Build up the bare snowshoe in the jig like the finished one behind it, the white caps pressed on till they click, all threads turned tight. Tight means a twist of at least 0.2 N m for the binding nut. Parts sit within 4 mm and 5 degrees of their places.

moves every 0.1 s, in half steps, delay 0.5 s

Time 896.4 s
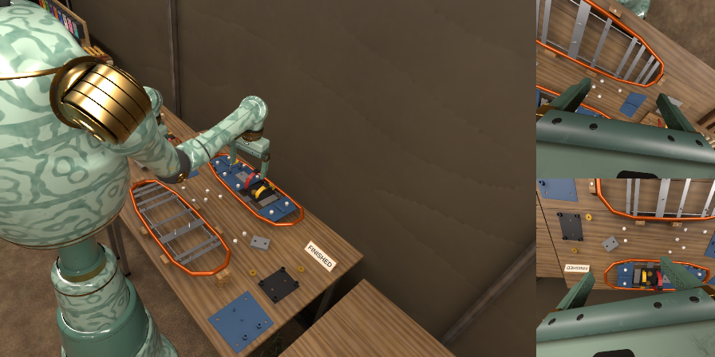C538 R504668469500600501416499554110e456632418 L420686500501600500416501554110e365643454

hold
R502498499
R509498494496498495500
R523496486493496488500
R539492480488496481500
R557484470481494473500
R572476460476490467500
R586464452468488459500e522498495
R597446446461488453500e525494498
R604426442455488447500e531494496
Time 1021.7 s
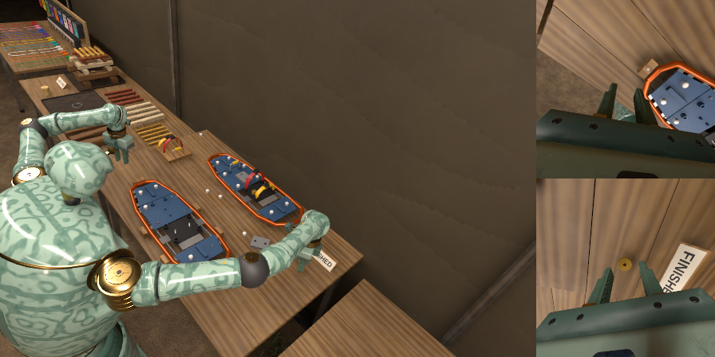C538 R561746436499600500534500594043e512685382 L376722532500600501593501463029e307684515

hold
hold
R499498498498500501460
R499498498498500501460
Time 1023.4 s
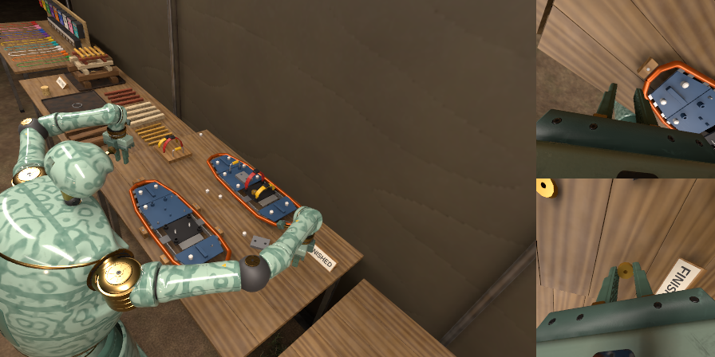C538 R551740439500600500522500598025e513681376 L376722532500600500593501463029e307684515

R398486535501464502500
R397490533498464501500
R395492534498462501500
R398492535501464502500
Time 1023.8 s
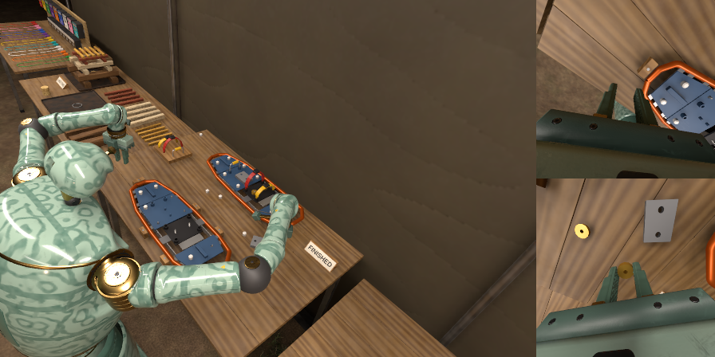C538 R530735445500600499497501600025e513677375 L376722532500600500593501463029e307684515

R400492534501464502500
R399492533501464502500
R397492533500464500500
R397492533500464500500
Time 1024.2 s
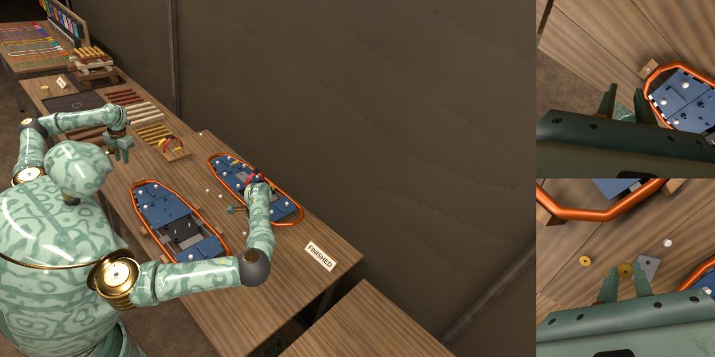C538 R509733452501600499470501596025e512675381 L376722532499600501593501463029e307684515

R398494535501464502500
R400496534501464502500
R400498534501464502500
R414506528500470500500
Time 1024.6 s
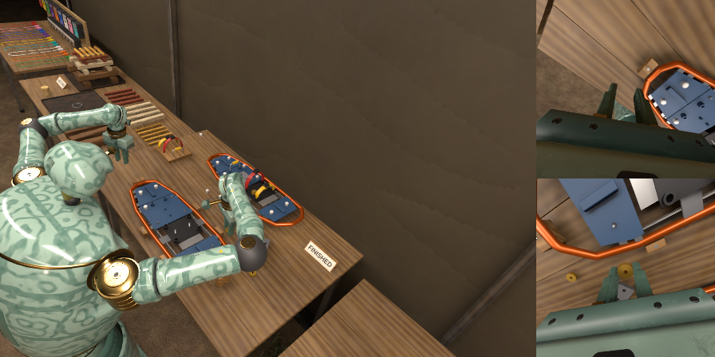C538 R487732459500600499446501584025e508673392 L376722532499600501593501463029e307684515

R444522516500480500500
R473524507501490502500
R490514502
R496504502
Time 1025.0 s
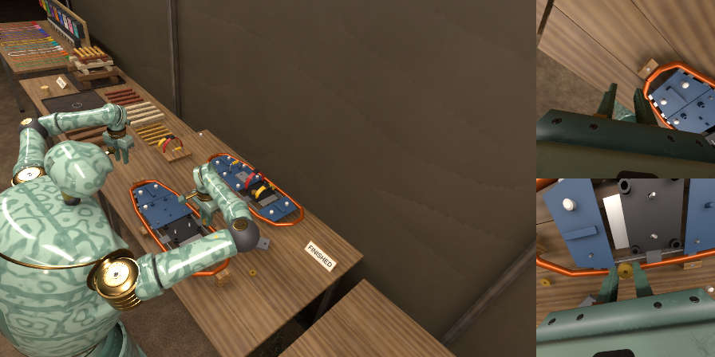C538 R466731466501600499426501567025e502671406 L376722532499600501593501463029e307684515

hold
hold
hold
hold
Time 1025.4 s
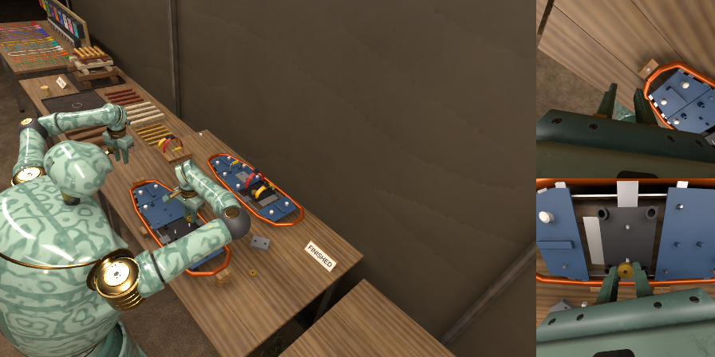C538 R455735469500600499418501557025e498673412 L376722532500600501593501463029e307684515

hold
R501498497
hold
hold
R499500498
